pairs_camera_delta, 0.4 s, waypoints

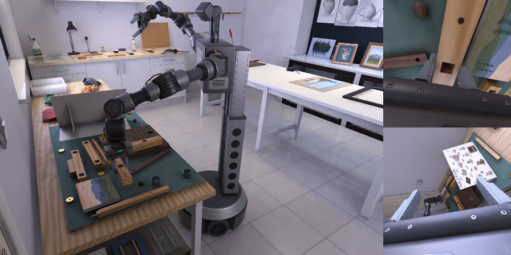R -396 -664 1701, -53 74 -40, -8 43 90, 110. L -316 185 1122, -2 90 43, -86 21 -47, 40. Base. Camera 736, 1 -90 -43

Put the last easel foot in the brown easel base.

R: position x=+0 y=+0 z=+0 | L: position x=+1 y=-46 z=-22 grip=-10 | base forward=+0 left=+0 turn_left=+0.0
